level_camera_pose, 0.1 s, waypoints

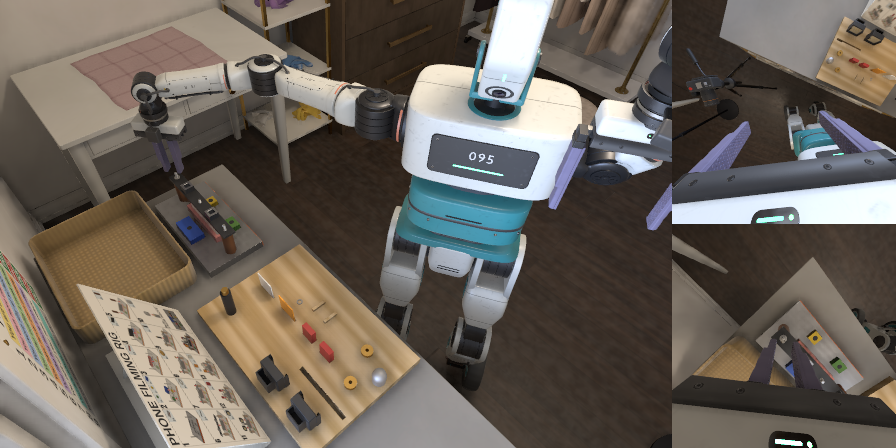R -476 897 1026, 0 100 0, 98 0 -17, 29. L 398 516 490, 0 100 0, -95 0 32, 128. Base. Camera 1052, -1 75 67, 100 1 0
R381724506500600500598500483029 L599629372500600500405500532128 B500500500

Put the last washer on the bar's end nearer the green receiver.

R391717496500600500599500483029
